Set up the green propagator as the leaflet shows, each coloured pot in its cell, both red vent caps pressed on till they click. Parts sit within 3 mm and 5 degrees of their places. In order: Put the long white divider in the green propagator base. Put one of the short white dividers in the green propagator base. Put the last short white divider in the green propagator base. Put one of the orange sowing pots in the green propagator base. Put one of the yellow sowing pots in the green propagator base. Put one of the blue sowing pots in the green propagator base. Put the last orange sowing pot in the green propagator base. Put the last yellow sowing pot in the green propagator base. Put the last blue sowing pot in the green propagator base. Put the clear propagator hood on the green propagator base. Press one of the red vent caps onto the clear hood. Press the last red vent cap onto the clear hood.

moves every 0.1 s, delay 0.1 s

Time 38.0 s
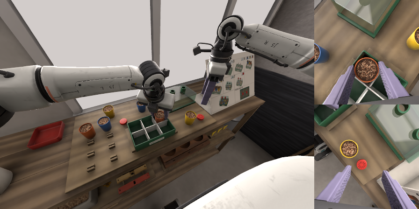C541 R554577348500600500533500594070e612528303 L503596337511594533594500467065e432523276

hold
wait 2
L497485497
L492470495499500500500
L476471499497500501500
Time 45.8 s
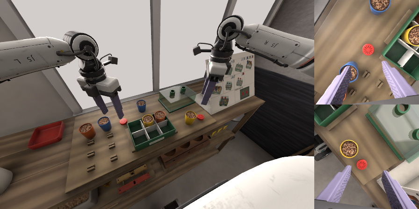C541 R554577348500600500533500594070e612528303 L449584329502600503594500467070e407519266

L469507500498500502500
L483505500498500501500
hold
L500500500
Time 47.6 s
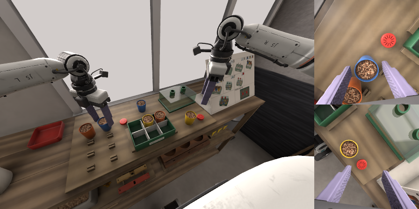C541 R554577348500600500533500594070e612528303 L438597329500600500594500467066e401525263

L500500500500500500490
L500500500500500500490
L500498500500500500490
L500486500
L501472500
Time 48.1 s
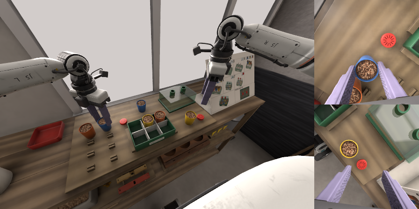C541 R554577348500600500533500594070e612528303 L438596328500600500594500467050e401525263

L505461499
L512458499
L526469497
L539483495
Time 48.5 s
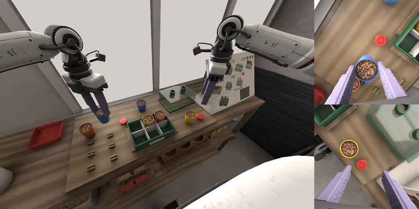C541 R554577348500600500533500594070e612528303 L442580328500600500594500467050e403518263

L547493494
L549498494
L549501494
L546503495
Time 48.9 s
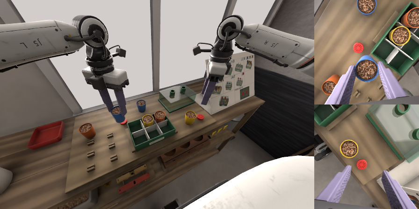C541 R554577348500600500533500594070e612528303 L462577326499600500594501467050e413515268

L535511496
L521517497
L509513499
hold
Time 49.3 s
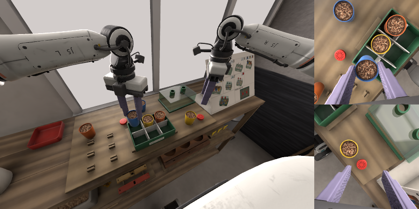C541 R554577348500600500533500594070e612528303 L475582324500600500594500467050e421516272

hold
hold
L499511500
L499522499
L500526500
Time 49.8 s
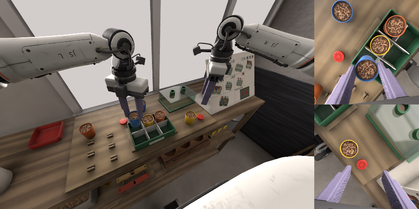C541 R554577348500600500533500594070e612528303 L476584324500600500594500467050e421517272

L500523500
L500517500
L500511500501500500520
L501506500
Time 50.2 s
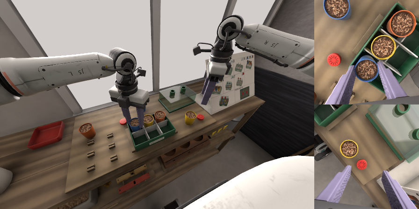C541 R554577348500600500533500594070e612528303 L475594324500600500594500467050e421522273

L500502500
hold
hold
hold
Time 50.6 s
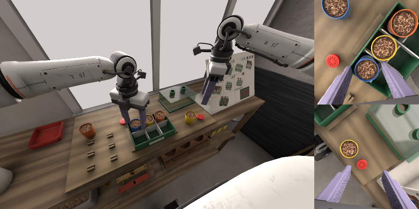C541 R554577348500600500533500594070e612528303 L476596324500600501594500467070e420523273

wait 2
L499485500
L494471499e498482495
L478472498
L461482496
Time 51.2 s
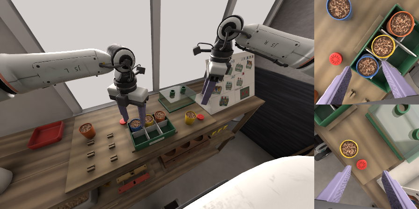C541 R554577348500600500533500594070e612528303 L475589324500600501594500467070e420519272

L451491495
L448497495
L447500495
L447501495
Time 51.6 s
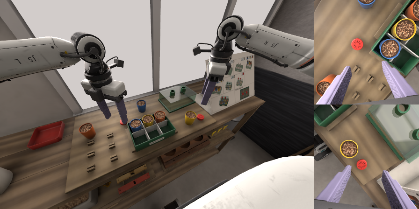C541 R554577348500600500533500594070e612528303 L455584322500600501594500467070e406517264

L447501495
L448501495
L456504495
L467507496
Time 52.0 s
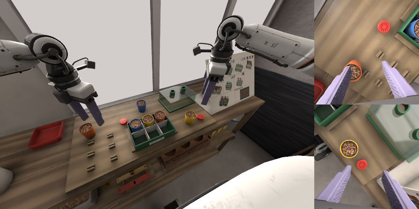C541 R554577348500600500533500594070e612528303 L432585320500600501594500467070e393519255

L482505498
hold
hold
hold
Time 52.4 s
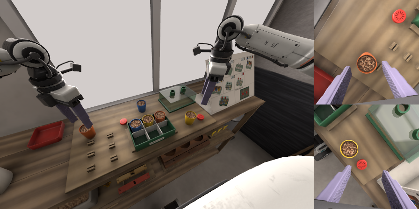C541 R554577348500600500533500594070e612528303 L423587319500600501594500467070e389521251

hold
L500511500
L500522500
L500525500
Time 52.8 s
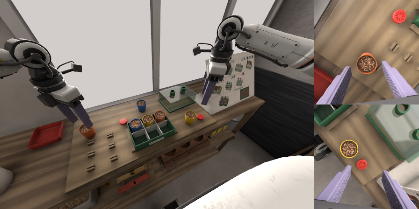C541 R554577348500600500533500594070e612528303 L423588319500600501594500467070e389522251

L500521501
L500512500
hold
L500500500
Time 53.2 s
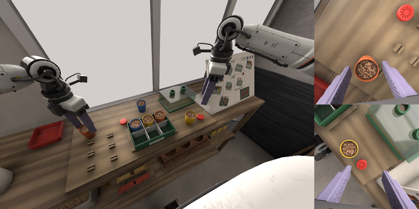C541 R554577348500600500533500594070e612528303 L423597319500600500594500467070e388526252

hold
L500500500500500500460
L500500500500500500460
L500500500500500500460
L500500500500500500460
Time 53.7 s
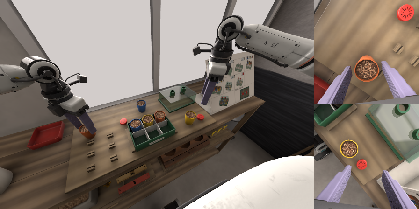C541 R554577348500600500533500594070e612528303 L423597319500600501594500467057e388526252

L500500500500500500490
L500500500500500500490
L500497500500500500490
L500486500e502491500
L501472500e504484500
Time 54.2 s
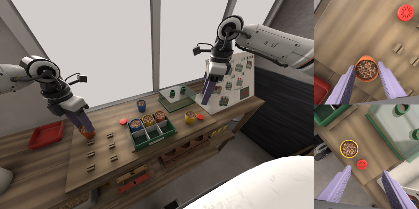C541 R554577348500600500533500594070e612528303 L423596319500600500594500467050e388525252

L506461499
L512458499
L526469497
L540483494
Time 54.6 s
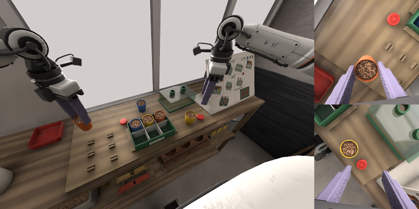C541 R554577348500600500533500594070e612528303 L427580319500600501594500467050e390518252

L548494493499500500500
L549498493
L549500493
L549500493
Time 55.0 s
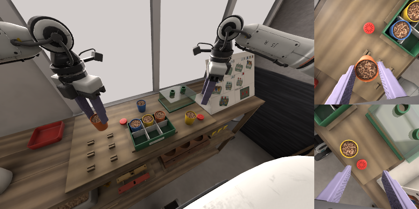C541 R554577348500600500533500594070e612528303 L447577315500600500595500467050e398514257

L549500493
L549500493e528492515
L549501493
L546503494
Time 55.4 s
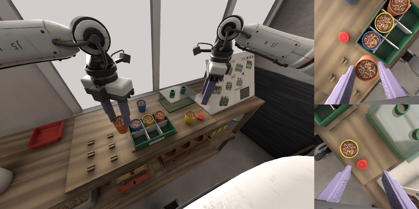C541 R554577348500600500533500594070e612528303 L469577312500600500594500467050e409511264

L535511496
L522517497
L509513498
hold
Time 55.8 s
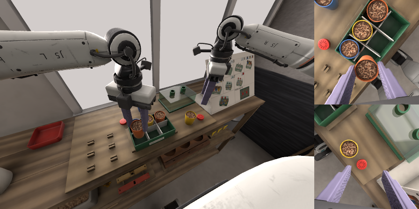C541 R554577348500600500533500594070e612528303 L482582310500600500594500467050e419512269

L500500500
hold
L500502500
L500511500
L500520500
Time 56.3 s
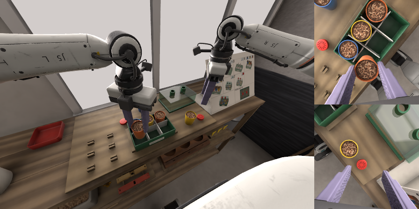C541 R554577348500600500533500594070e612528303 L482583310500600500594500467050e419513270

L500524500
L500523500
L500518500
L500512501500500500520
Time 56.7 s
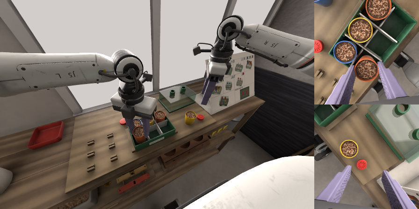C541 R554577348500600500533500594070e612528303 L482593310500600500594500467050e419517271

L500506500
hold
hold
hold
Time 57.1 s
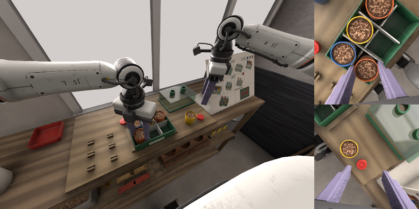C541 R554577348500600500533500594070e612528303 L482596311500600500594500467050e419519272

hold
hold
hold
R492504494 L500484500
R483509488 L499467499
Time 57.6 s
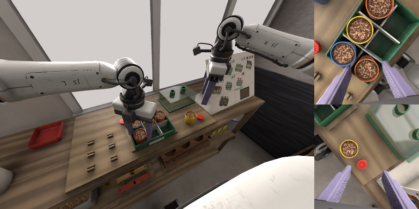C541 R554577348500600500533500594070e612528303 L482595310500600500594500467070e419519271

R476513483 L495457494
R473515481 L490457487
R477516484e493498506 L481469474
R484514489 L473485463
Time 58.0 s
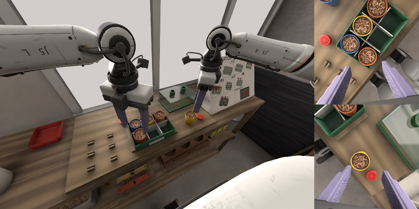C541 R544584341501600501533499594070e609528305 L479577306500600500594500467070e416511268

R491508494 L469496457
L469500456e463495470
L469501455
L468500455
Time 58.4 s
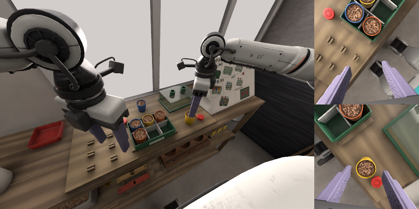C541 R541587338500600500533500595070e608528307 L466575288500600501594500467070e400507256

L467501456
L469502457
L474504463
L480507471
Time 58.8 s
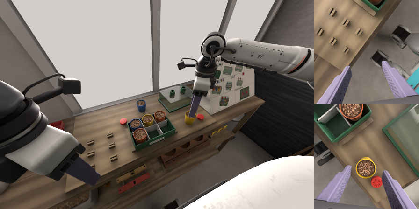C541 R541586338500600500533500594070e608528307 L452575269500600501594500467070e385509239

L489506484
hold
hold
L500500500
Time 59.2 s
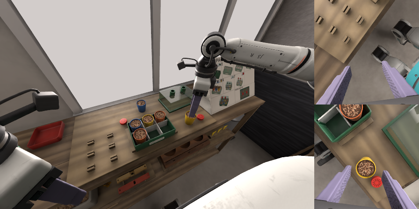C541 R541586338500600500533500594070e608528307 L448577263500600500594500467070e380512232

R500502500
R500511499
R500521499
R500524499
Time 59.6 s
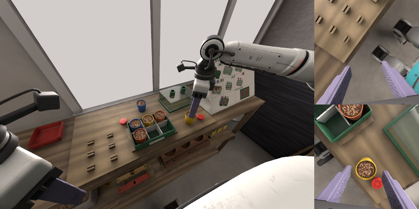C541 R541590338500600500533500594070e608529307 L448577263500600500594500467070e380511232

R500521499
R500512500
R500504500
hold
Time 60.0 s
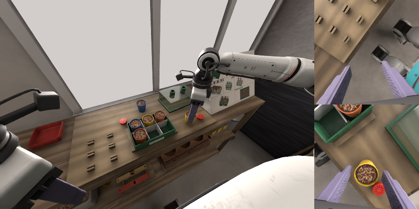C541 R541597338500600500533500594070e609531306 L448577263500600500594500467070e380511232

hold
R500500500500500500460
R500500500500500500460
R500500500500500500460
hold
R500500500500500500460
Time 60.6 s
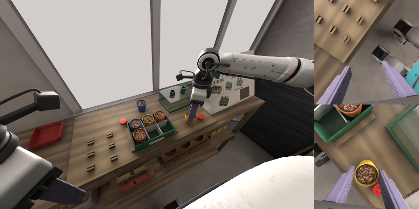C541 R541597338500600500533500594051e609531306 L448577263500600500594500467070e380511232

R500499500500500500490
R500497500500500500490
R500483501500500500490
R498468500
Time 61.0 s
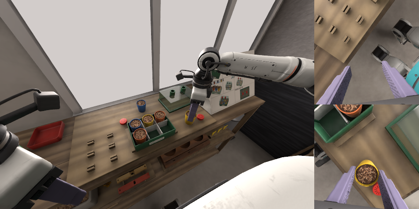C541 R541596338500600500533500594050e609531306 L448577263500600500594500467070e380511232

R490458496
R481457491e485480509
R467471484e477479514
R455488479e470483518
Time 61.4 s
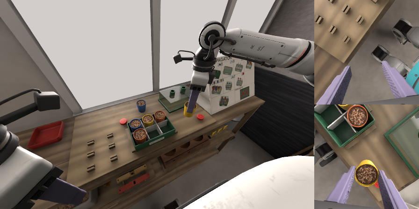C541 R535578336500600501533499594050e605526309 L448577263500600500594500467070e380512232

R450498477
R451502477
R462511482
R475518488
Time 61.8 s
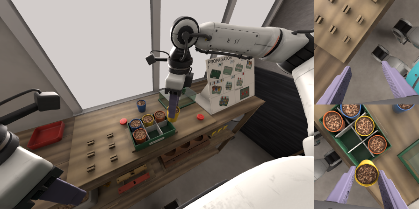C541 R514578326501600501533499594050e589519317 L448577263500600500594500467070e380511232

R488514495
R496505499
hold
hold
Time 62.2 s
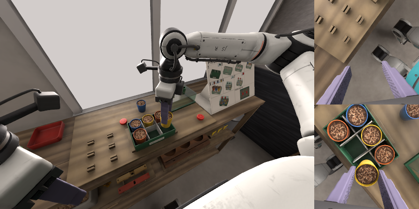C541 R509583324500600500533500594050e584520320 L448577263500600500594500467070e380511232

R501511500
R501522500
R500525500
R500523500
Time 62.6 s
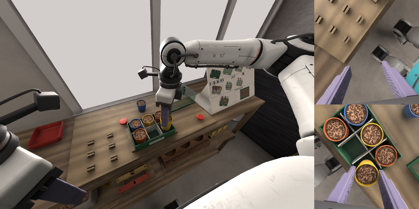C541 R509589324500600500533500594050e584522320 L448577263500600500594500467070e380512232

R500518500e500505501
R500512500500500501520e500502500
R500505500
hold
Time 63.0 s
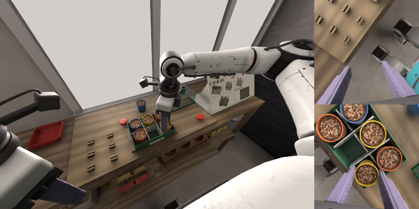C541 R509596324500600500533500595050e584525320 L448577263500600500594500467070e380512232

hold
hold
hold
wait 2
R499486501
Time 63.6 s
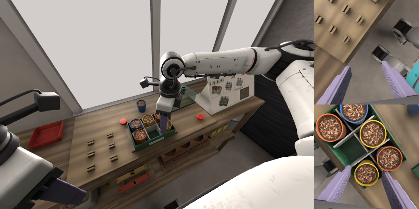C541 R509596324499600500533500595070e585525320 L448577263500600500594500467070e380512232

R497473504
R487473514
R477480526
R471489535
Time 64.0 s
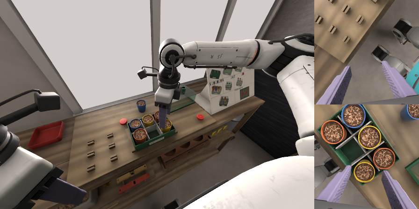C541 R507587327499600500533500594070e582522321 L448577263500600500594500467070e380512232

R469497538
R468501539
R467501539e458500505
R467501539501500500500e456499502
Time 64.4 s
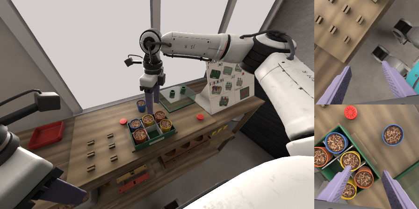C541 R494585342500600499533501594070e566522324 L448577263500600500594500467070e380512232

R468501538
R474505532
R481508524
R490506514
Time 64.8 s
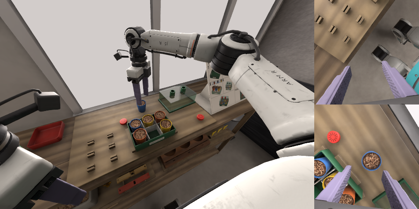C541 R480585358500600499533501594070e547522324 L448577263500600500594500467070e380511232

hold
hold
R500500501
hold
